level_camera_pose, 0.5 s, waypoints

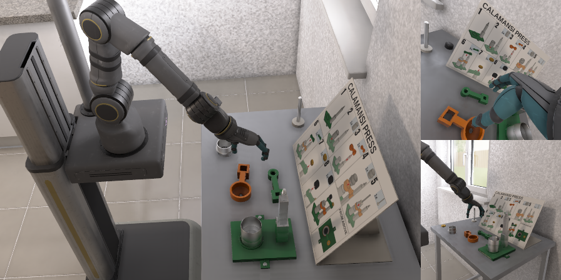R 37 929 857, 5 99 15, 96 -1 -27, 68, tips 13 -1 104, 18 79 105, 3 80 105. Base. Camera 1896, -5 71 70, 100 8 0
R509732464505599515596499473068t500500500i500500500m500500500 B500500500

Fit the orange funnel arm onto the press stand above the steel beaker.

R504754467502599517599500484069i500499500
